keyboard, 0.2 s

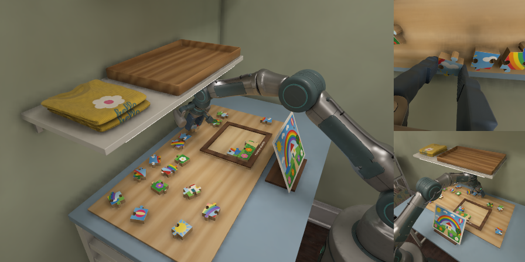R -44 643 1045, -30 88 37, -78 0 -63, 44. Base. Camera 694, -1 54 84, 100 1 0

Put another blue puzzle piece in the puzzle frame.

> d30 r7 s33 q5 x9
